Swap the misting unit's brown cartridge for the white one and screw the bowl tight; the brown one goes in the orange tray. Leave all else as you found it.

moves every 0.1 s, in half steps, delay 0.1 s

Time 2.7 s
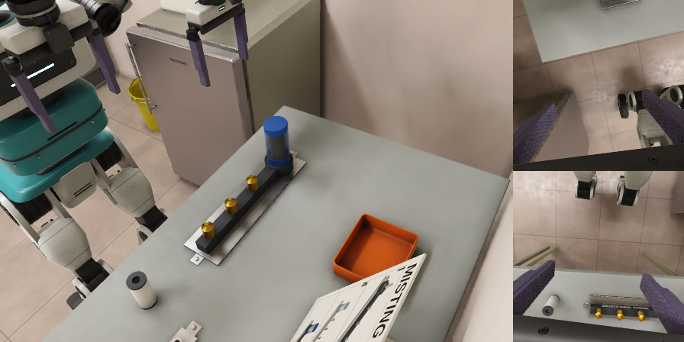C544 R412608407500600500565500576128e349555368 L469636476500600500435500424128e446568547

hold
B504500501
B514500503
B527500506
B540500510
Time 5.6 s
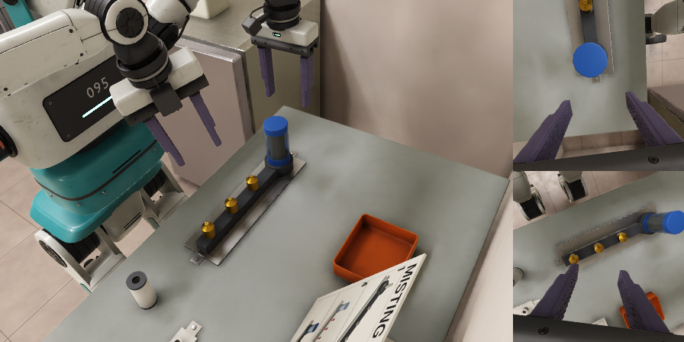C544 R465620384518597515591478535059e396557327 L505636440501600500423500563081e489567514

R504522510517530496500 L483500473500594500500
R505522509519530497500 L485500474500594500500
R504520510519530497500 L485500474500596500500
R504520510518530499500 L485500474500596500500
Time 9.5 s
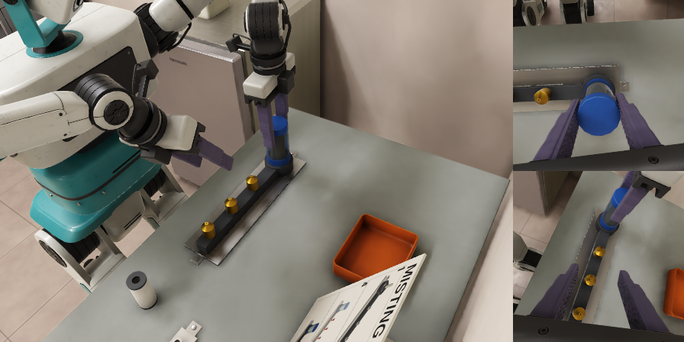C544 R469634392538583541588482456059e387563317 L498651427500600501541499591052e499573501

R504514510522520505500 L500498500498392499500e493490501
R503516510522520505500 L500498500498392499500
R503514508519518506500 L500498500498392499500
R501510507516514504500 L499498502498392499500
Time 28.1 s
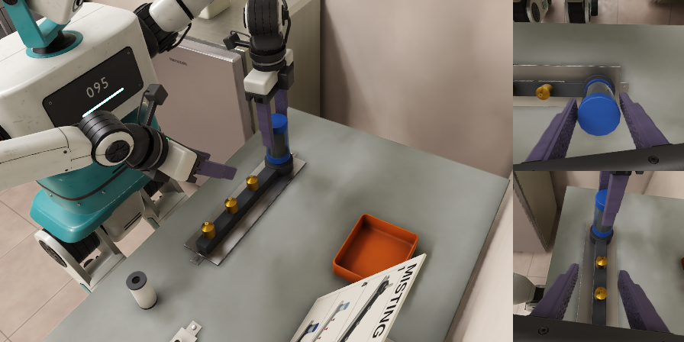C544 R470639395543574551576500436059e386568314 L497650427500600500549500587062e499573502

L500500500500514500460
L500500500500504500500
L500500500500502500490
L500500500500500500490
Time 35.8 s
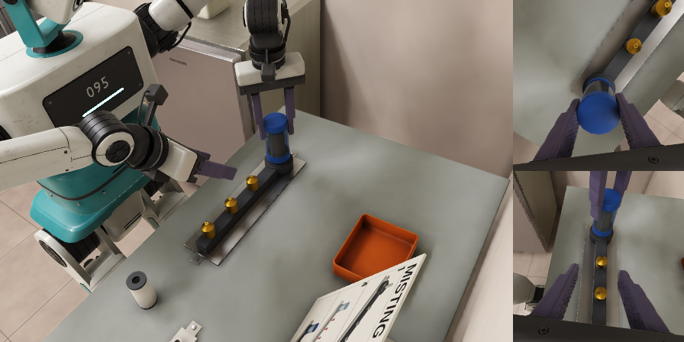C544 R470639395543574551576500436059e386568314 L498649427501600500402501478051e498572502

L498498499499396502500
L498496499499392502500
L498496499497392501500e491484501
L498496499497392501500
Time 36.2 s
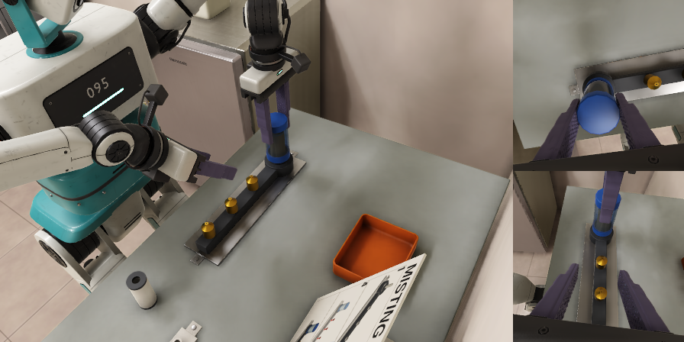C544 R470639395543574551576500436059e386568314 L498649427501600501447501415051e496568501

L498496499497392501500
L498494499498392499500e487482501
L500496500498392499500
L500498500498392499500
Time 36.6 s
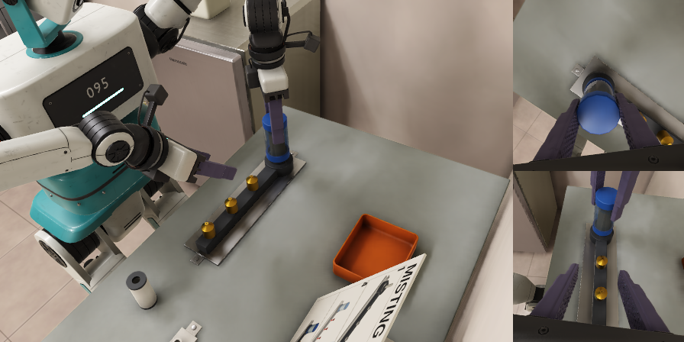C544 R470639395543574551577500436059e386568314 L498648427500600500527500404051e494564500

L500498500500394500500
L499498502500404500500e488478493
L502498501500420500500
L500500500500454500500
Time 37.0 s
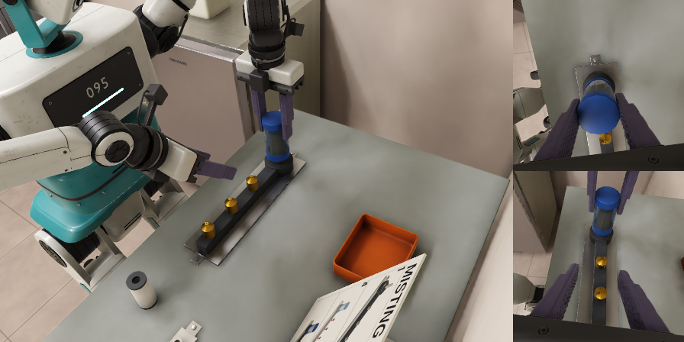C544 R470639395543574551576500436059e386568314 L498648427500600500586500449051e490558499

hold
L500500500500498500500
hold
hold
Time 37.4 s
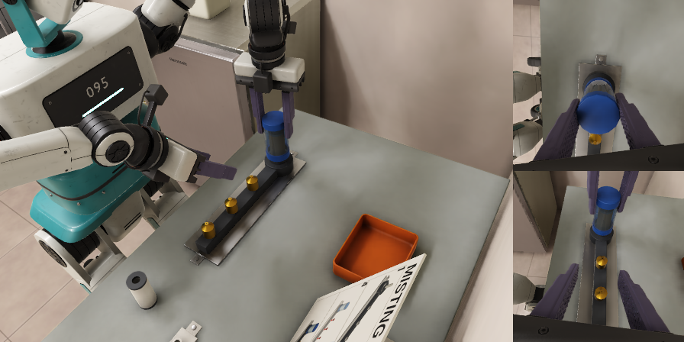C544 R470639395543574551576500436059e386568314 L498648427500600500592500461051e489557498

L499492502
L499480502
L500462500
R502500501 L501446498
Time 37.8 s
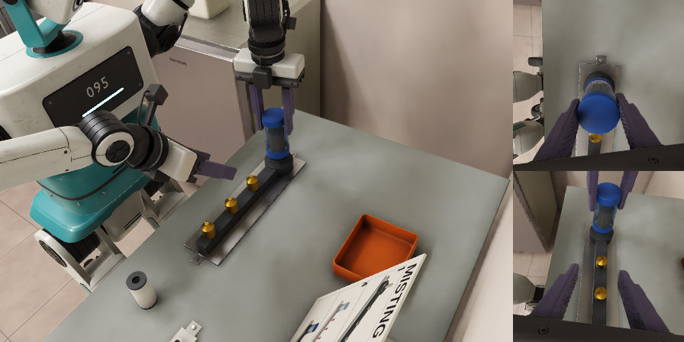C544 R470639395543574551576500436059e386568314 L498645427500600500592500461052e489556499

R506500507 L500434500
R515502517 L499426502
R529504534 L503428503
R542506550 L507438509
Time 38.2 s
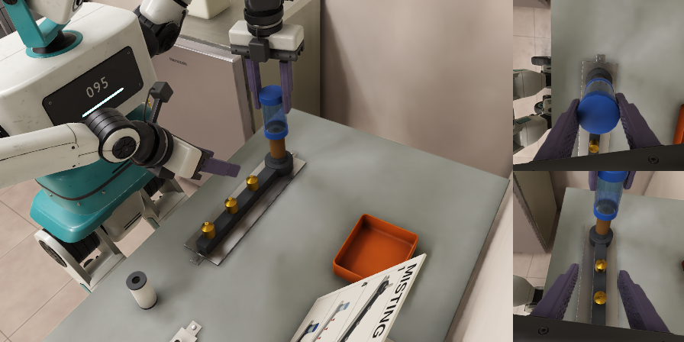C544 R473639398543574551576500436059e388567315 L498630428500600500592500461052e485553501

R554508563 L518454525e495506524
R561510573 L530468543
R563512573 L542482561
R560516570 L550492573
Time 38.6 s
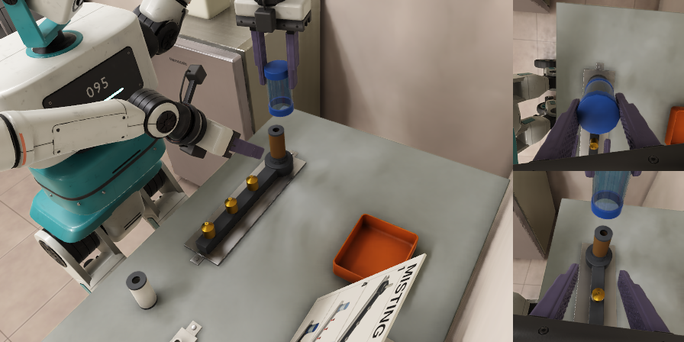C544 R485642412543575551577500436059e404564326 L503620435500600500592500461051e483553506

R554526563 L547500569
R547536554 L541500558
R538544544 L529500540
R531548534 L518500525
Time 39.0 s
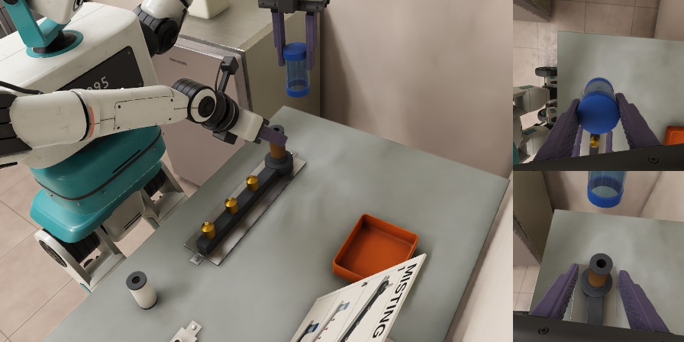C544 R496648426543575551577500436059e419567340 L512620449500600499592500461051e482560517

R524544525 L508500512
R518532518 L503500503
R509520510 L500500500
R504508506
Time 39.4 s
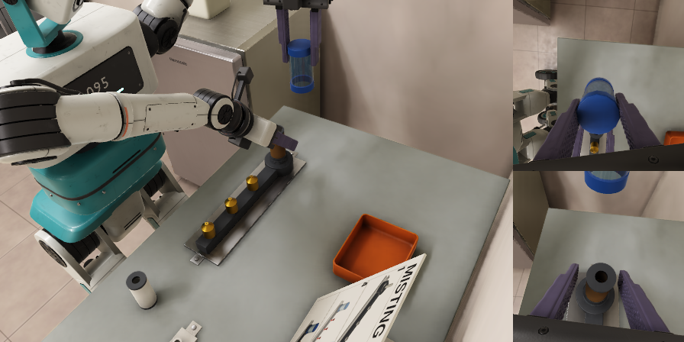C544 R501657431543574551577500436059e426571347 L514620451500600500592500461051e482562519

hold
hold
R500500500
R500500500500500500460
R500500500500500500460
R500500500500500500460
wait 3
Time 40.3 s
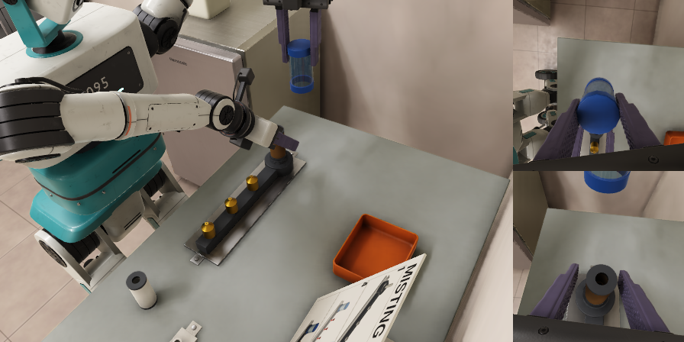C544 R501658432543574551576500436059e427572349 L514620451500600500592500461051e482562519

R500500500500500500460
R497500501500500500466
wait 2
R497494501
R497482501
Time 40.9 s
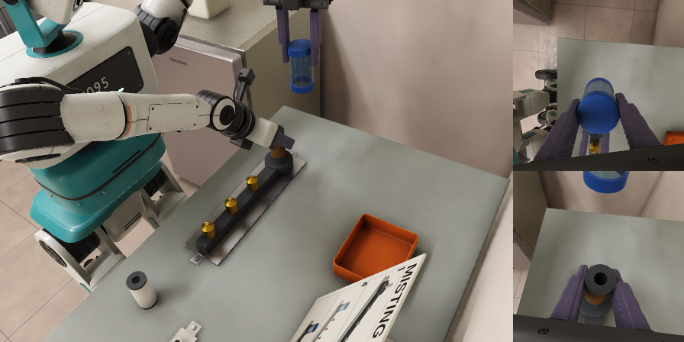C544 R502658431543574551576500435034e427572349 L514620451500600500592500461051e482562519

R497464501
R497440501
R499412502
R500390500
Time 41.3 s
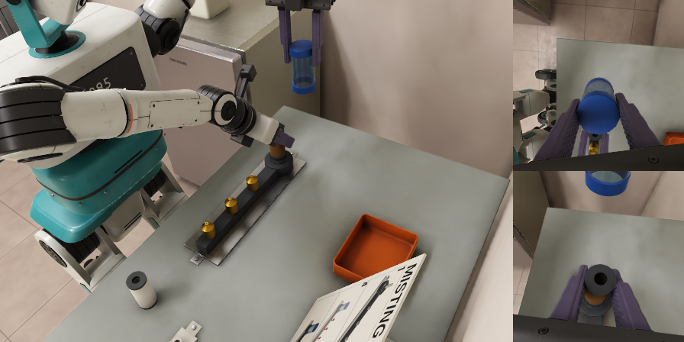C544 R501655432542576550577500436034e427571348 L515620451500600500592500461051e482562519

R502370484504504495500
R511384468504510495500e471468482
R524436441501516498500e483482489
R543494431502520501500e497502492
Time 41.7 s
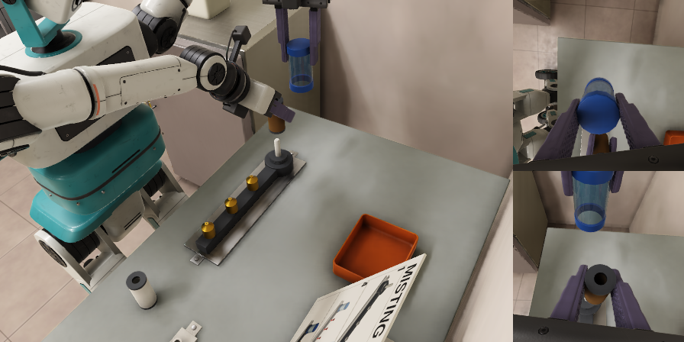C544 R503635427546574549573499432033e421565344 L513619451501600500592499461051e482562518

R554510416500526500500e501508492
R556516406501528498500e504508495
R557516402501530498500e507508499
R559518403500530500500e512510503
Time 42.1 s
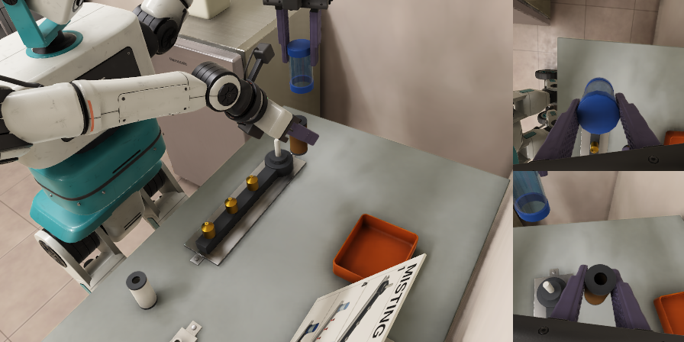C544 R515637408554574540559500419033e419566341 L514620451500600500592500461051e482562519

R559518403498530499500e516514504
R557518404499530497500e507508503
R557518404501530498500e511512505
R557518404500528500500
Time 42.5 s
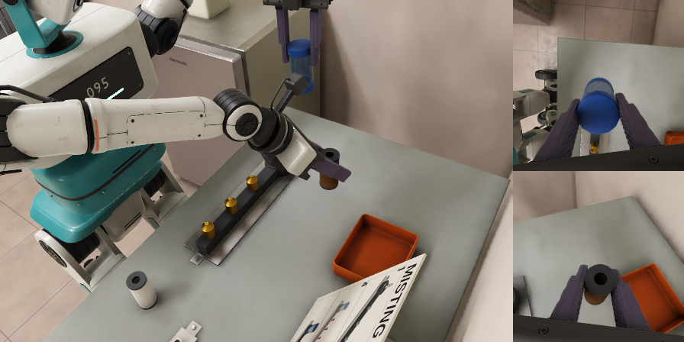C544 R528642386562574526539500408034e420569340 L514620451500600500592500461051e482562519

R554522410498528499500
R549524418498526499500
R536526439498520499500
R523528460498512499500
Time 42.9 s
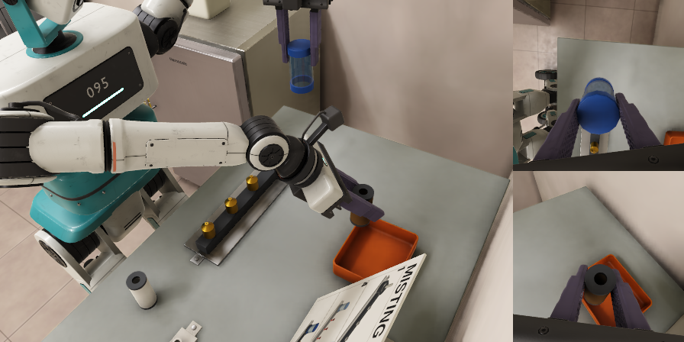C544 R540647367565574513520500402034e425575341 L514620451500600500592500461051e482562519

R513524479
R504518495501502498500
R500508500
hold
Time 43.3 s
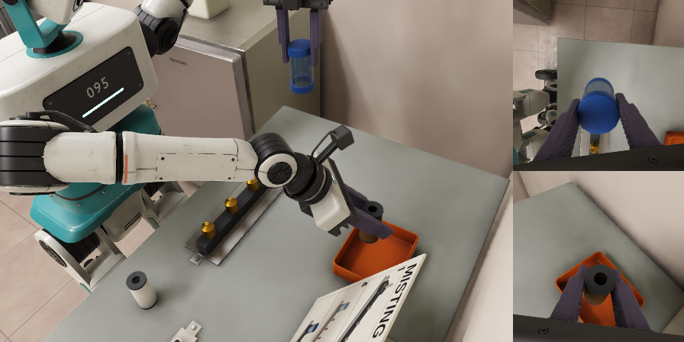C544 R542652363566574511516500401034e427579342 L514620451500600500592500461051e482562519

hold
R500510500
R502524501
R502540501
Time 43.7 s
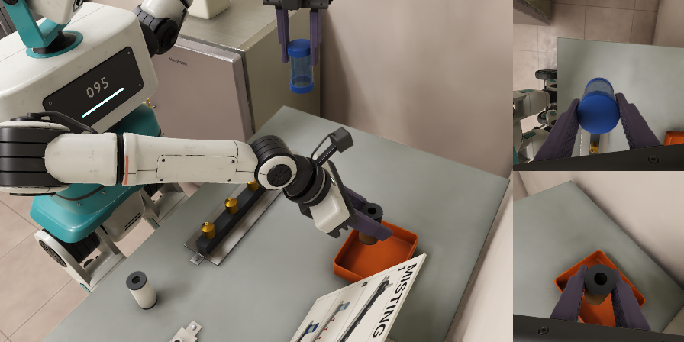C544 R542653363566574511516500401034e427579342 L514620451500600500592500461051e482562519

R500548500
R500544500
R500534500
R500520500
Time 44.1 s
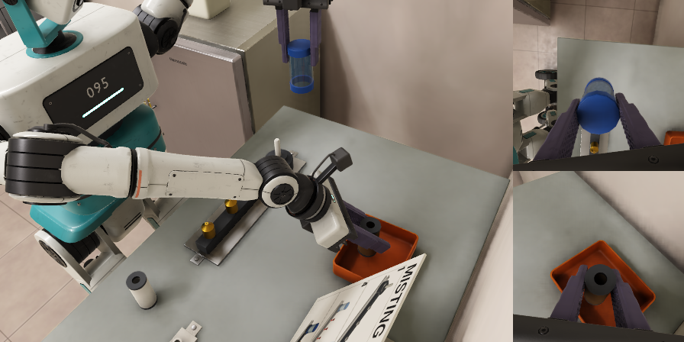C544 R542663363566574511516500401034e429584342 L514620451500600500592500461051e482562519

R506534500499500502517e509534499
hold
hold
hold
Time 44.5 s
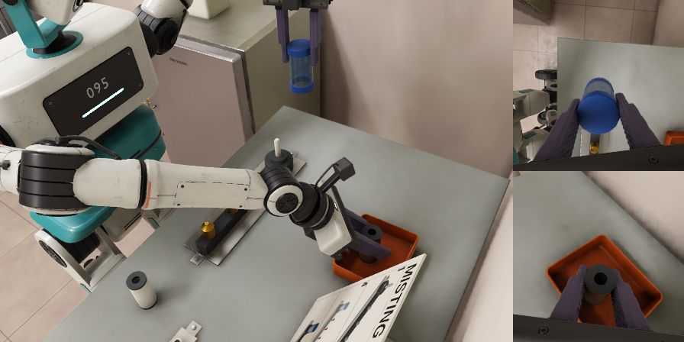C544 R543668363566574511516500401034e430589342 L514620451500600500592500461051e482562519

hold
hold
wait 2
R500490500
R497478501
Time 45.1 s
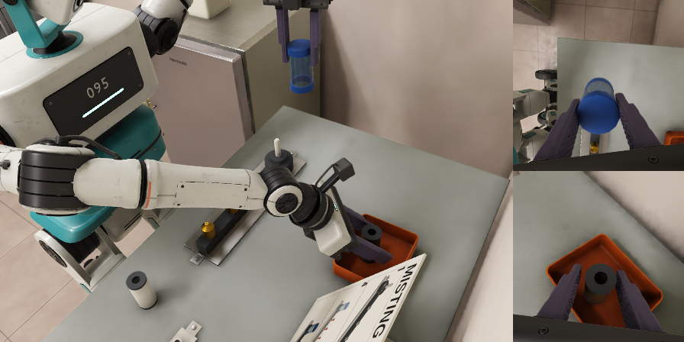C544 R543668364566574511516500401051e430589342 L514620451500600500592500461051e482562519

R494458500
R490442498
R484432496
R478430495500498500500
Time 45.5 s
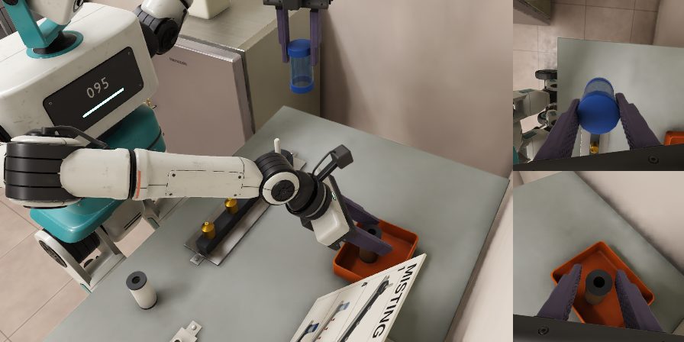C544 R542659363566574510516500401051e428583341 L514620451500600500592500461051e482562519

R460442492500494500500
R441460491500488500500
R421480487500482500500
R407494484502480501500
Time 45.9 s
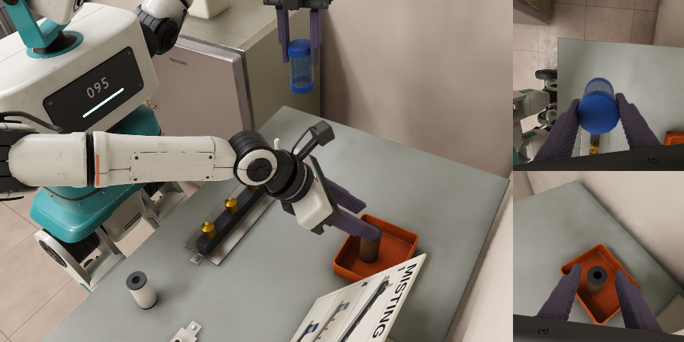C544 R533647362566574513520499402051e419573335 L514620451500600500592500461051e482562519

R399502482502478501500
R397504483500476500500
R395506483499476502500
R395506481501478503500
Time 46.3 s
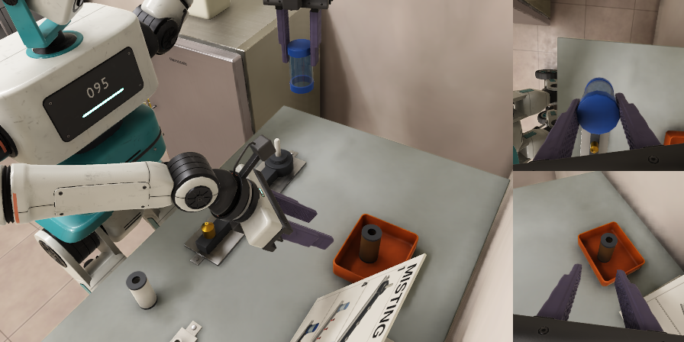C544 R511646358563574524536499407051e401572319 L514620451500600500592500461051e482562519

R395504481501478503500e407528449
R395506483499476502500e403532456
R395506483500476500500e401542462
R394506480501476503504e400544470
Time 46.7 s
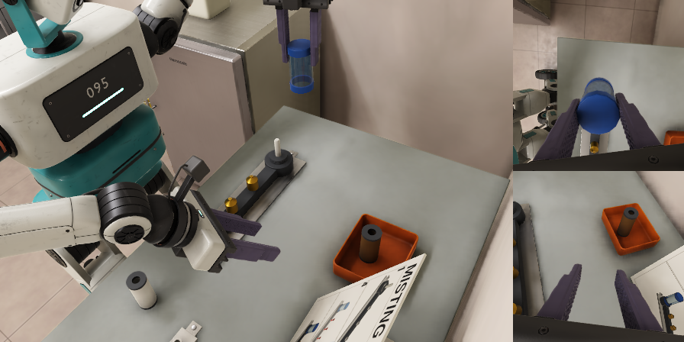C544 R488647354558574534551499414051e380577308 L514620451500600500592500461051e482562519

R394506480501476503500e402542481
R395506483499478502500
R394506480499478502500
R394506480501476503500
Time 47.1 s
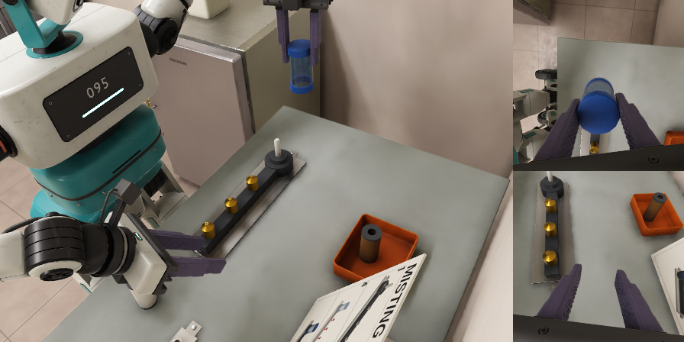C544 R465647350552574543565499424055e358587303 L514620451500600500592500461051e482562519

R394508480501476503500
R397508482499478502500
R412510483499480502500
R430514486501484503500
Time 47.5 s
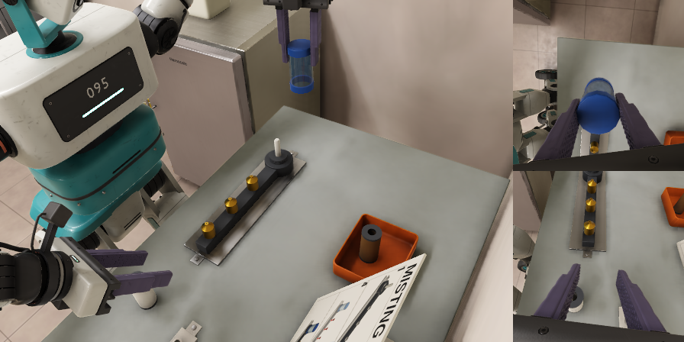C544 R442648346544574551577499436055e337597306 L514620451500600500592500461051e482562519

R454514490501490503500
R476512495
R490508498499498502500
hold
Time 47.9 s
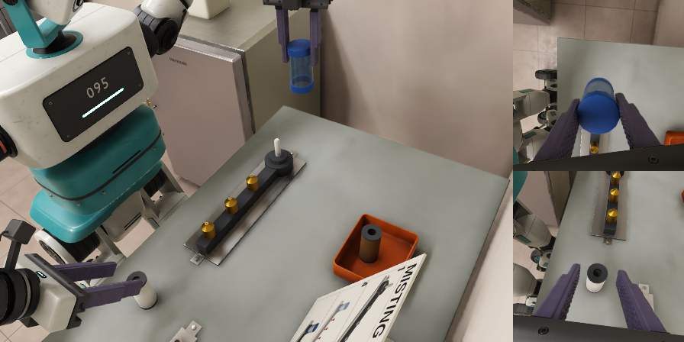C544 R431651343539574554581499442055e329602309 L514620451500600500592500461051e482562519

hold
hold
R503506503
R506516507
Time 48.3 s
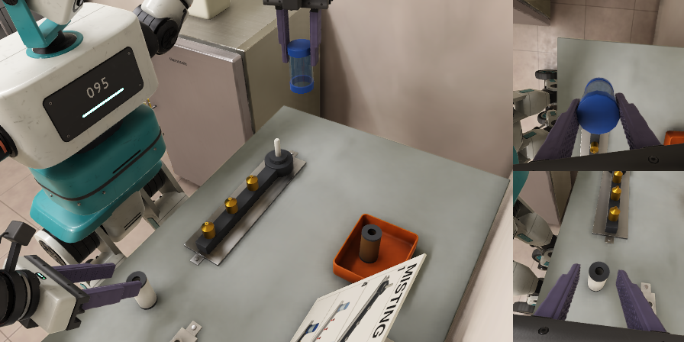C544 R431651343539574554582500442055e329602309 L514620451500600500592500461051e482562519

R510530513
R512542518
R515550521
R515550521
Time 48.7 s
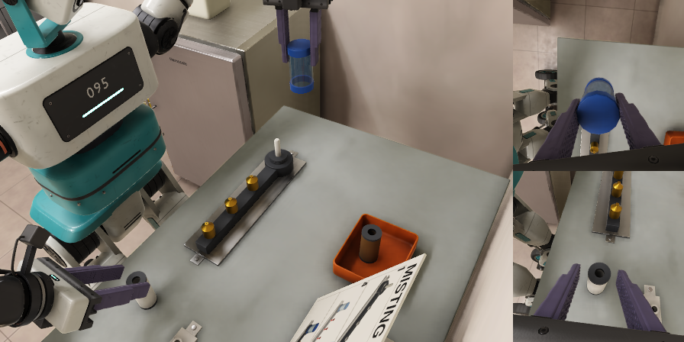C544 R433657346539575554582500442055e332601308 L514620451500600500592500461051e482562519

R512544518e525490493
R509536515e520490493
R508520507e515500495
R505512504
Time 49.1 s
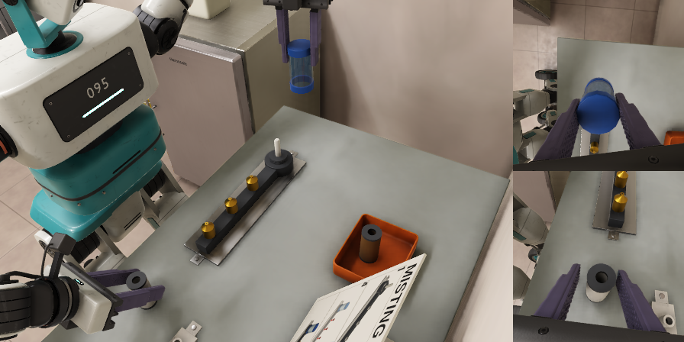C544 R436667350538575554582500442055e337600306 L514620451500600500592500461051e482562518

hold
hold
R500500500500500500460
R500500500500500500460
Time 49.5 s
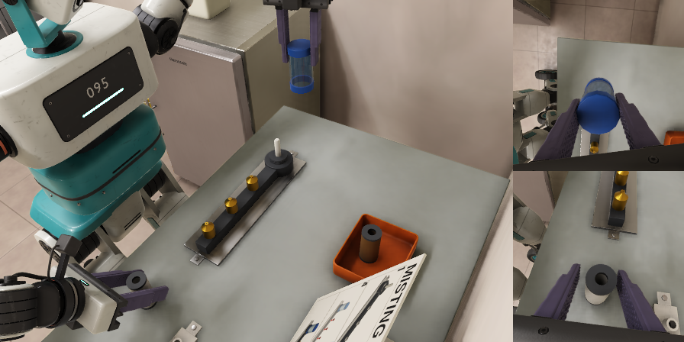C544 R436669351539575554582500442055e338600305 L514620451500600500592500461051e482562519

R500500500500500500460
R498500499500500500460
R498500499500500500490
R500500500500500500490
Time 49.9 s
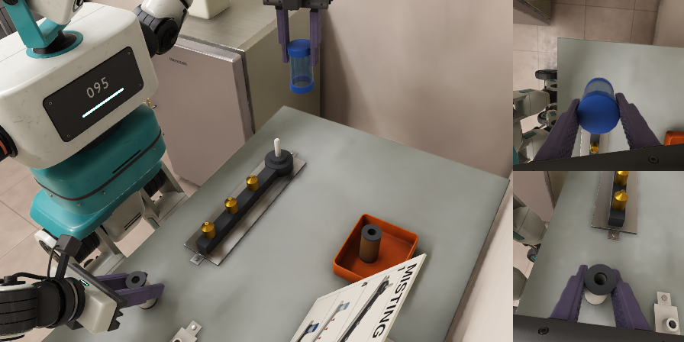C544 R436669351539574554582500442034e338600305 L514620451500600500592500461051e482562519

R500500500500500500490
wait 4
R500490500
R500478500
R499462502
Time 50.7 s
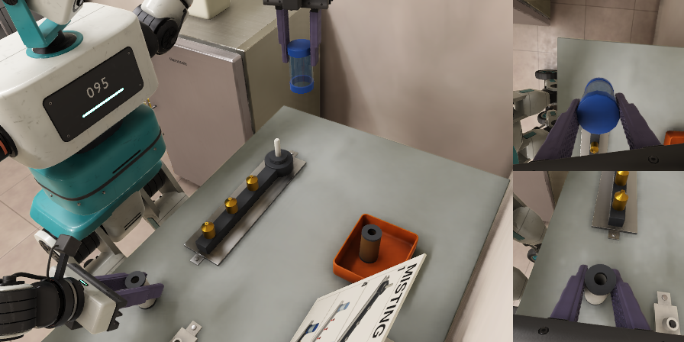C544 R436668351539574554582500442033e337600305 L514620451500600500592500461051e482562519

R499446502
R500430500
R502420501
R508424506
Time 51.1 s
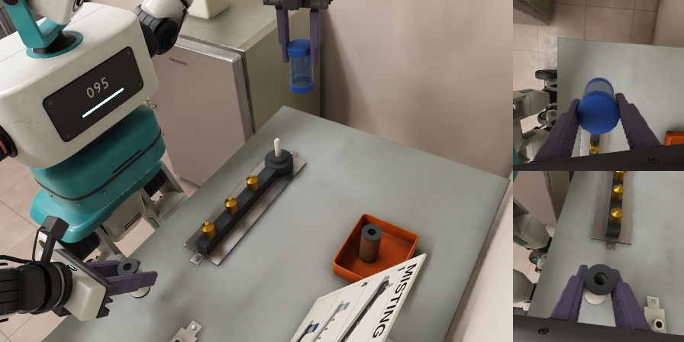C544 R436657351539575554582500442033e335599306 L514620451500600500592500461051e482562519

R518436514
R534452529e536464491
R550466542e552454489
R562482556501502498500
